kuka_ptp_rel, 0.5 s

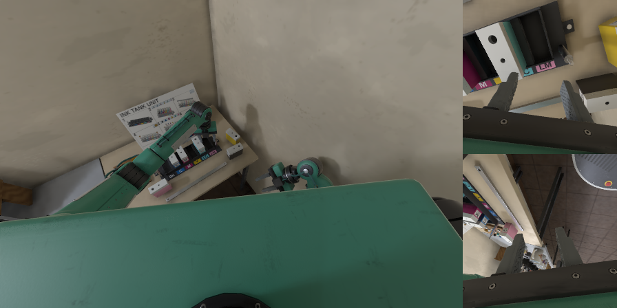R joints -21 24 -4 130 -121 86 -101, 316 -160 185, 4 67 -74, -82 -40 -41, 44. L joints 40 12 -52 76 37 -95 44, 613 70 131, 0 0 -100, 0 -100 0, 60. Torso joints 855. Base. Head -6 61. Camera 120 -8 828, 49 -5 -87, -11 -99 0

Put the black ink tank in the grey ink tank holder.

L: PTP_REL {A1 5.84, A2 -7.68, A3 -13.29, A4 -4.96, A5 5.05, A6 3.58, A7 -34.87}
